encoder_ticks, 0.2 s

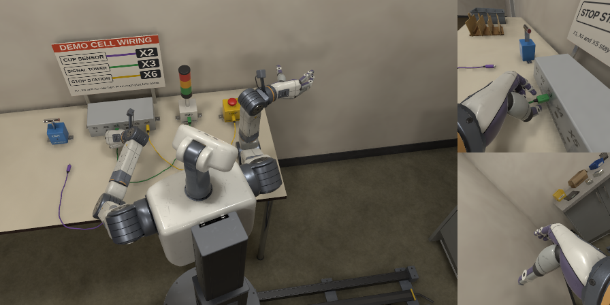R joints 44 11 9 143 -64 -100 77, 378 -483 501, 76 -64 -14, -64 -77 4, 96, tips 15 -12 123, 21 106 124, 4 106 125, -13 107 122, -28 104 102. L joints 39 10 -43 74 -18 -81 127, 712 154 48, 62 -16 -77, -26 -97 -1, 14, tips 14 -27 124, 16 -68 125, 7 -44 65, -10 -42 57, -21 -40 52. Torso joints 677. Base. Camera -609 194 1647, 53 -23 -81, -39 -92 1
2546,2170,2149,3674,1316,911,2926,96,15,-12,123,21,106,124,4,106,125,-13,107,122,-28,104,102,2487,2163,1555,2886,1845,1131,3491,14,14,-27,124,16,-68,125,7,-44,65,-10,-42,57,-21,-40,52,677,0,0,2048

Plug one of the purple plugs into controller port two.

2544,2170,2149,3674,1316,911,2928,96,15,-12,123,21,106,124,4,106,125,-13,107,122,-28,104,102,2458,2190,1550,2956,1870,1066,3465,17,15,-24,124,15,-69,125,6,-43,72,-10,-41,61,-21,-40,56,678,0,0,2048
